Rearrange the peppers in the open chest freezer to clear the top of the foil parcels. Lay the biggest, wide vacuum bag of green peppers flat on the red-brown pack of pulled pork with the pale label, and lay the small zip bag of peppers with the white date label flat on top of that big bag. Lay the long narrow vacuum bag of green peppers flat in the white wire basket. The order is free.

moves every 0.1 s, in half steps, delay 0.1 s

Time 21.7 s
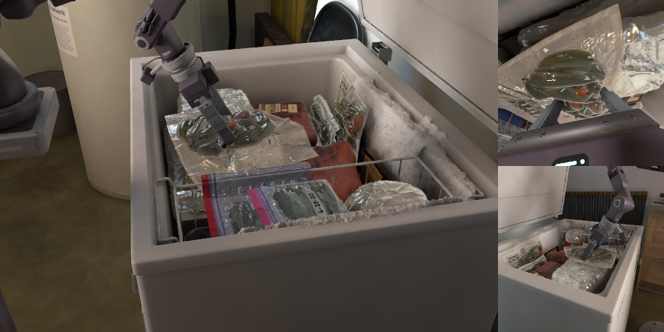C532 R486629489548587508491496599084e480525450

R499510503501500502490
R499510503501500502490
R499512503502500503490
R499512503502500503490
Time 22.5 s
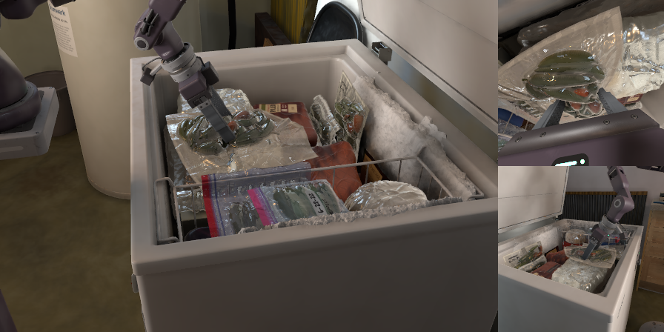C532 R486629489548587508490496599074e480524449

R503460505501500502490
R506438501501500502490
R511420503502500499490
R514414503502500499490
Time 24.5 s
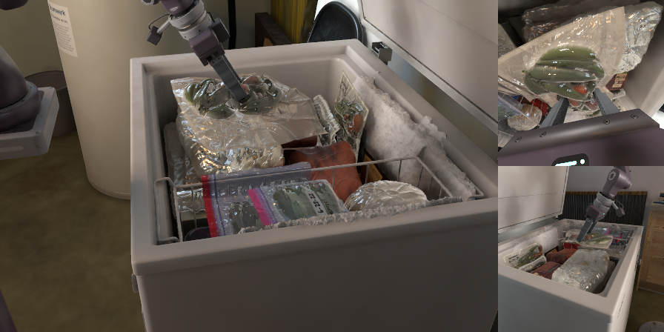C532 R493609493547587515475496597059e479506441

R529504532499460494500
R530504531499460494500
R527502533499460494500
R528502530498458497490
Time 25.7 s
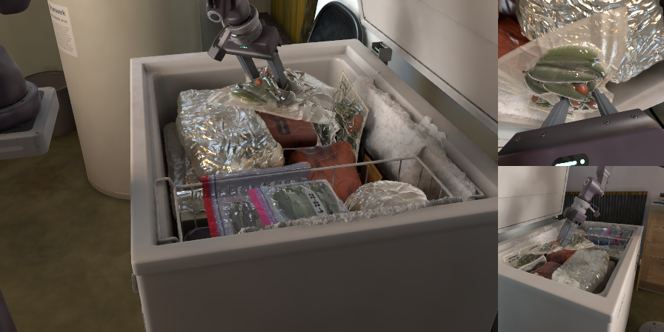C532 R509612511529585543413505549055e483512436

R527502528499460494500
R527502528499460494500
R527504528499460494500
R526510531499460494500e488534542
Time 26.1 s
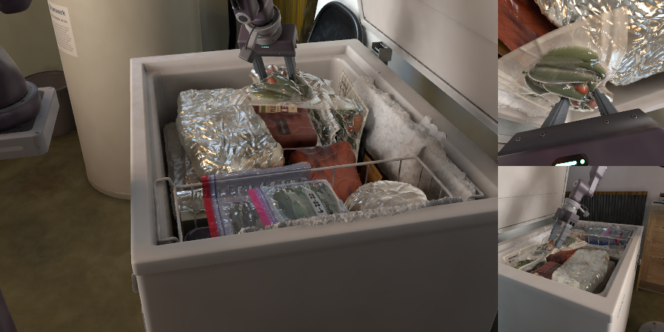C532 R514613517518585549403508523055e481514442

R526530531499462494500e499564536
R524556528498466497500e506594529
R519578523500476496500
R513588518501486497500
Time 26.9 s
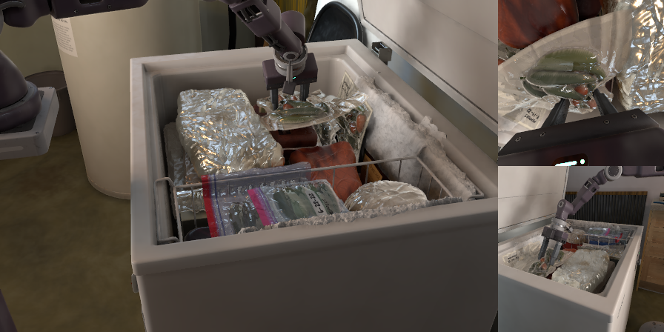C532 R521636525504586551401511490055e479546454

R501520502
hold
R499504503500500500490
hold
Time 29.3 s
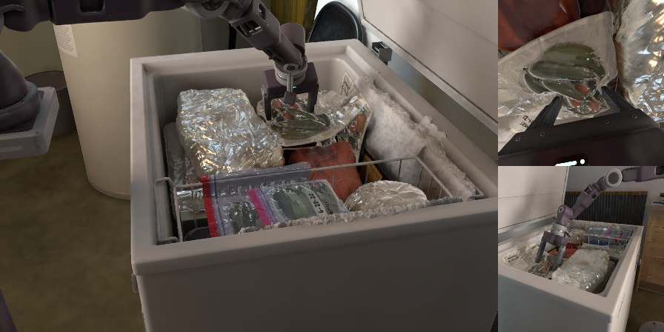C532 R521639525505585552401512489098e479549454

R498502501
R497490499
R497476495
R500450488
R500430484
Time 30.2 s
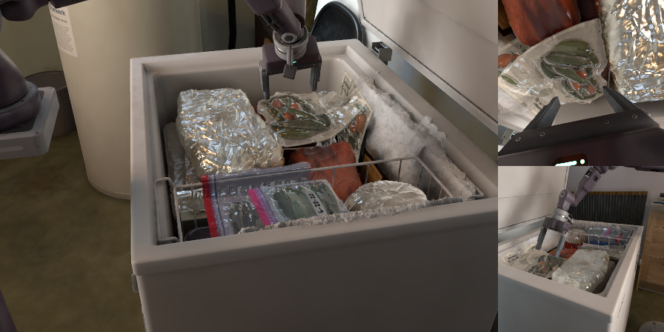C532 R520618520505585552401513489098e481522447

R499438407493496504500
R500462392490496504500
R498482382490496504500
R499494379490496504500
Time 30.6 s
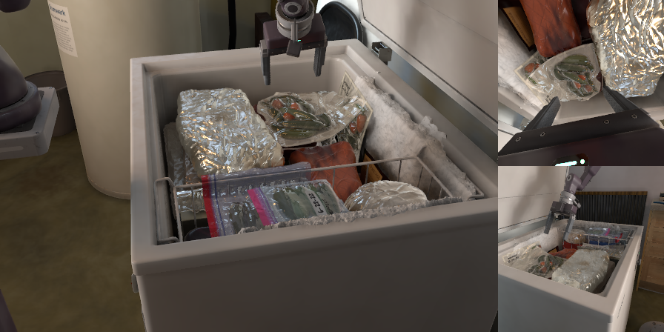C532 R520607502503588548401511487098e482507435

R500500378489496505500
R500502378489496505500
R500502378489496505500
R499502376489496505500
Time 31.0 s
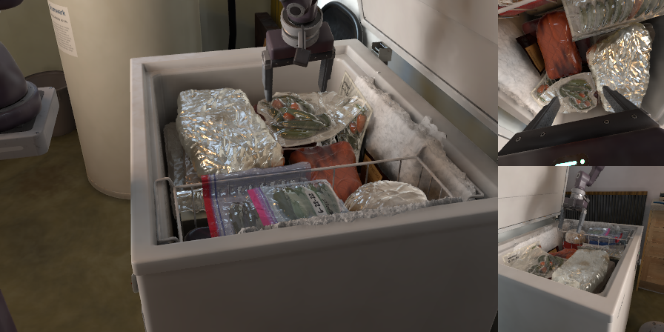C532 R520606478500590543402508484098e483501423

R499500376488496503500
R497500377488496503500
R499502376489496505500
R500504378489496505500e498488466
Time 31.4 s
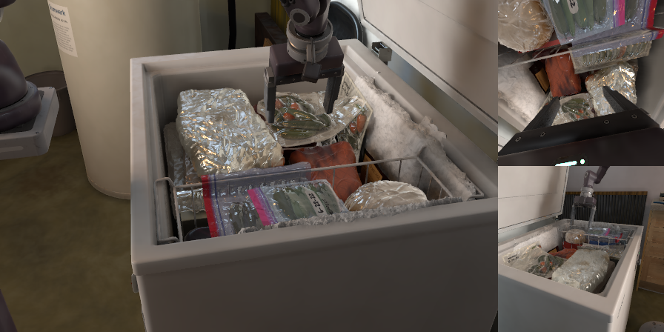C532 R520606457498593537402505481098e482498415

R501506375490496504500e498492473
R500510378489496502500e501498471
R500520390489496502500e507510465
R498532405490496504500e513520471
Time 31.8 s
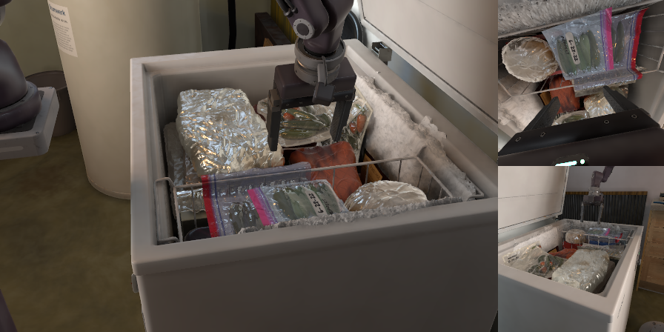C532 R519608431495595530402502478098e482496406

R499538437e514526489
R501536464496500500500
R502524487
hold
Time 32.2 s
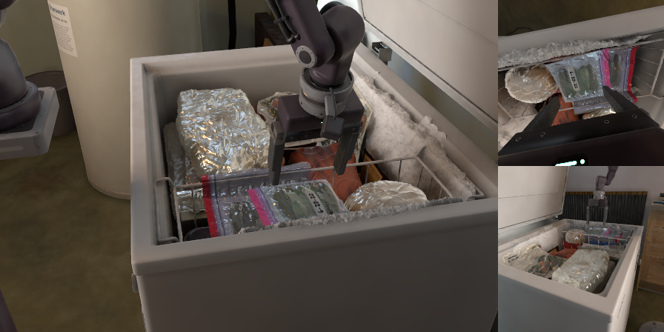C532 R519614419494596527403500477098e485501404

R500502500
hold
hold
R500510500500500500512
R498522501
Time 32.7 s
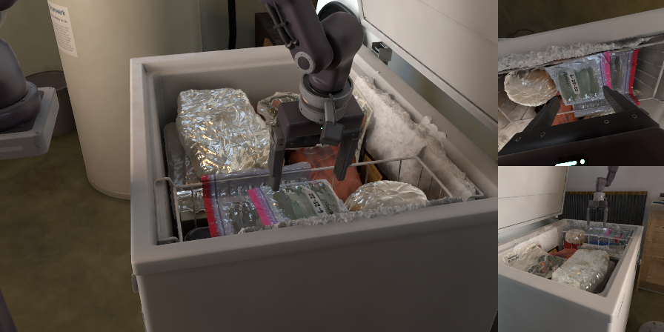C532 R519615419494596526403500477098e485501404

R499538503501500502500
R499548503
R498548501503500501500
R500540500
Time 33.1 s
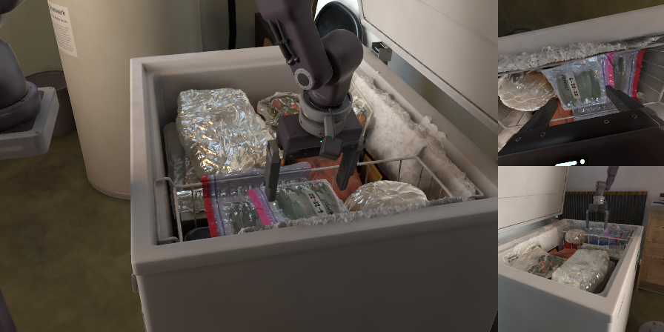C532 R519623419493596527403499477110e488508403

R500532500
R500524500
R500516500
hold
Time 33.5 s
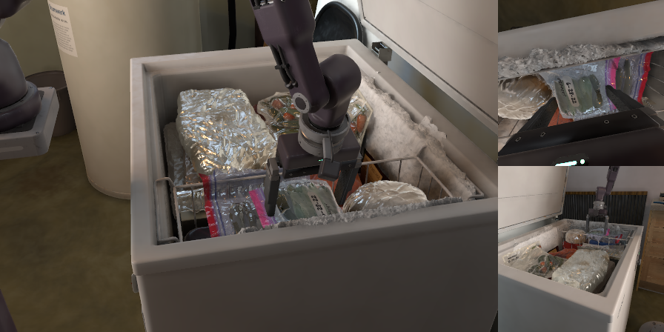C532 R519628419493596528403499477110e489512402

hold
hold
hold
R500502500500500500490
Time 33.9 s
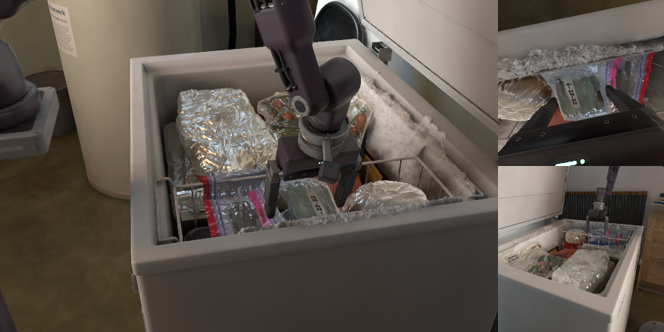C532 R519629420493596528403499477110e490512402

R500502500500500500490
R500502500500500500490
hold
hold
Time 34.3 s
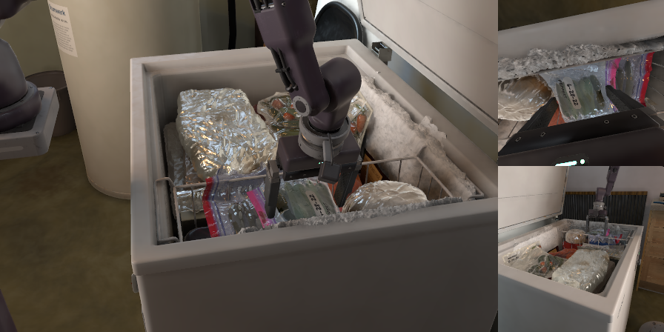C532 R519629420493596528403499477105e490512402

R500502500499500498490
R500502500499500498490
R500502500500500500490
R500502500500500500490
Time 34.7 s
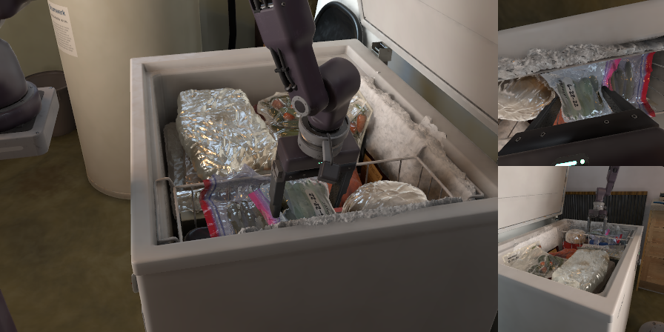C532 R519629420493596528403499477085e490512402

R500502500500500500490
R500502500501500497490
R500500500502500499490
R500500500500500500490
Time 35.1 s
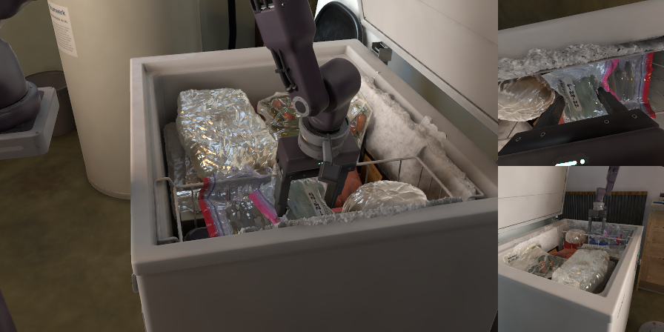C532 R519629420493596528403500477070e490512401

R500500500500500500490
hold
R500502500499500498494
R500502500
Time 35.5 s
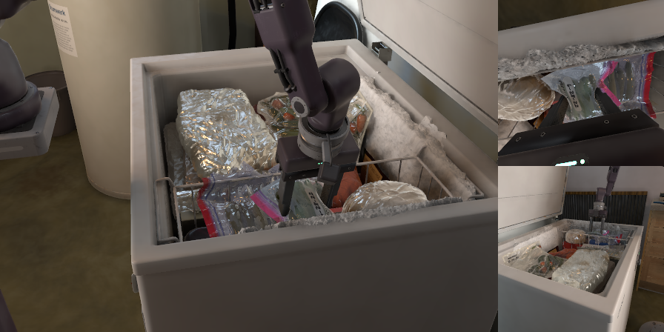C532 R519629420493596528403500477062e490512402

hold
R502500499500500500500
R502492499500500500490
R500480500500500500490
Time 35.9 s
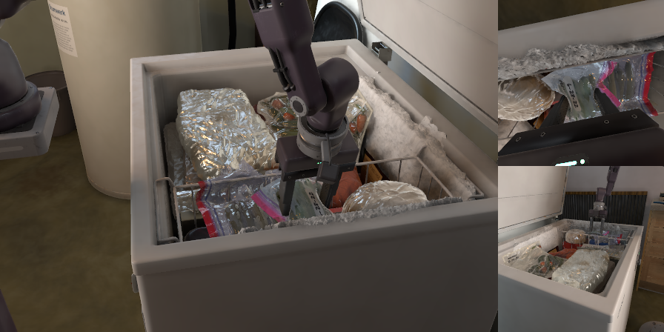C532 R519629420493596528403500477053e489511402

R500462500500500500506
R501464502
R501478502
hold
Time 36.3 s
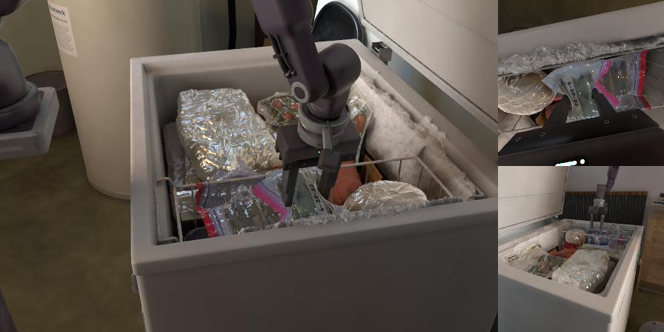C532 R519623420493596528403500477059e488507403

R500498500
hold
R500500500
hold
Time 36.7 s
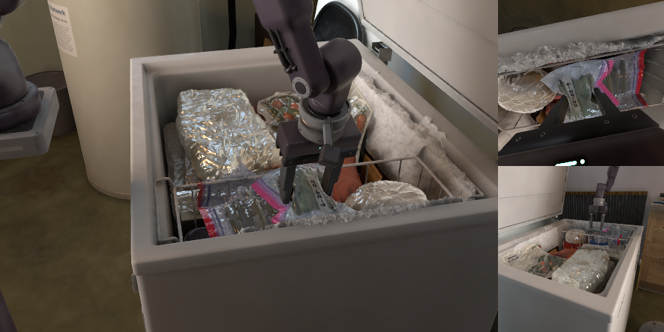C532 R519623420493596528403500477060e488507403

hold
R500484500
R500468500
R500448504
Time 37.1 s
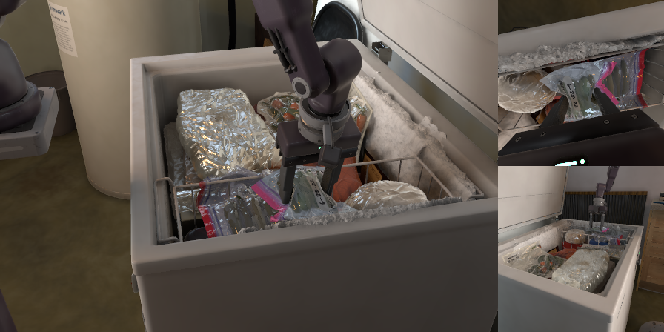C532 R519621420493596528403500477060e487505404

R500436507
R501438509
R500452507
R499472506
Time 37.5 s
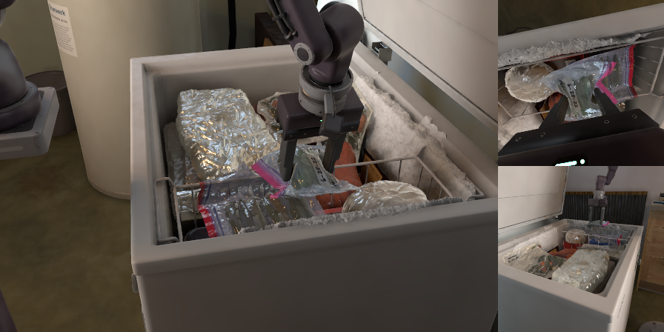C532 R519610421493596528403500477060e483497407

hold
hold
hold
hold
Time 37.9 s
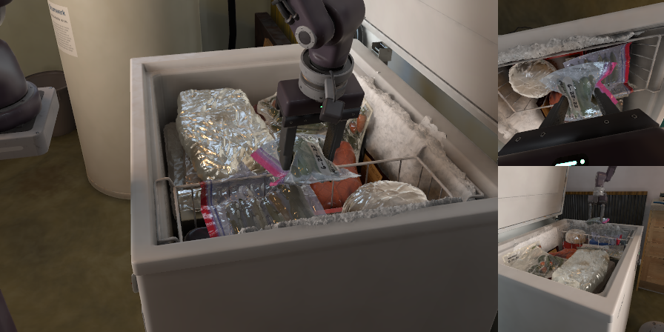C532 R519608421493596528403500477060e482496407

R501500502502500499500
hold
hold
R501498513500502500500
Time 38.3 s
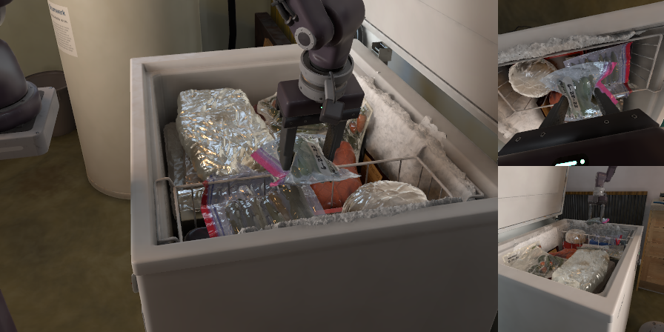C532 R519608422493596528403500477060e482496407

R502498534500504500500
R504500561502508499500
R505502584502512499500e498502539
R505502605504516500500
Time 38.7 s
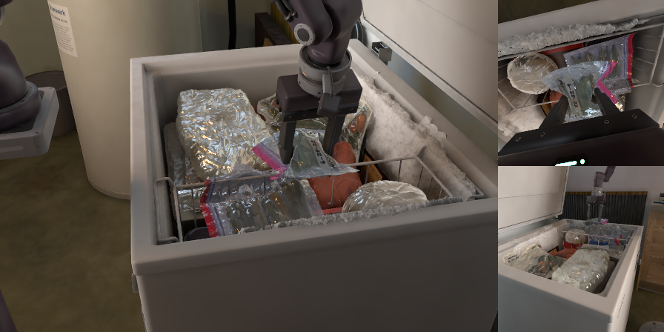C532 R520608430495596529402501481060e482496412

R506500616504516500500
R507500618503516498500
R509500621503516498500
R509500621503518498500
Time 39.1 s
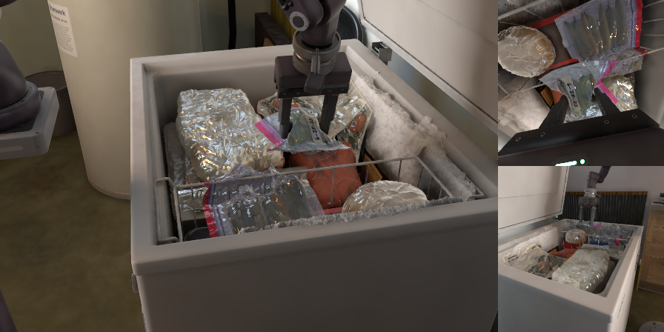C532 R521608452498595531400501491060e480498426

R507500622505518497500e487518567
R508500620505518497500e485520563
R508500620505518497500e482526567
R508500620503518498500e479532574
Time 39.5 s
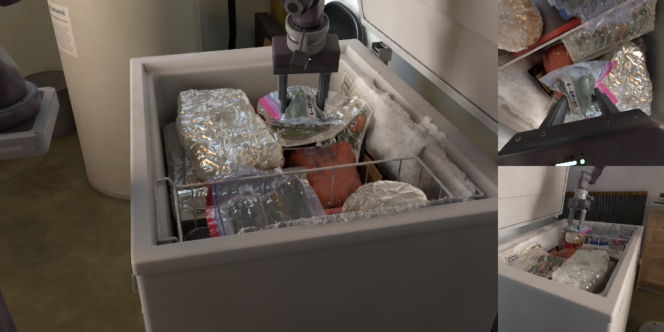C532 R522609476503594533400502504060e477503440

R509500621503518498500
R510500620505516497500
R509504621506516499500
R510522611505516497500
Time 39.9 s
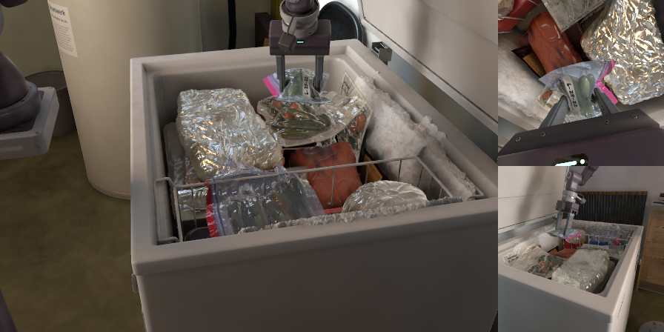C532 R524609500508594534401503515060e472512455

R509544602503516498500
R508568577503512498500
R504582549503506498500
R505576523503504498500
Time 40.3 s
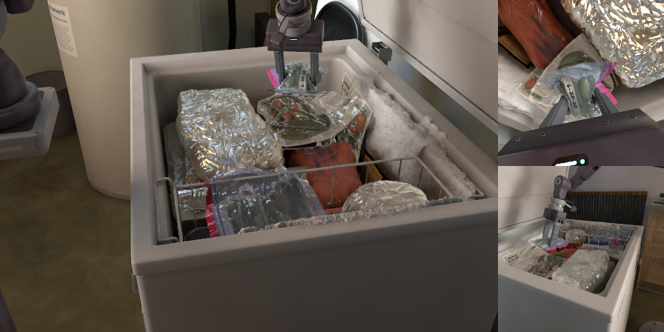C532 R525619518511593535403503524060e470530464

R504560510
R504544502
R502534499
R501522497
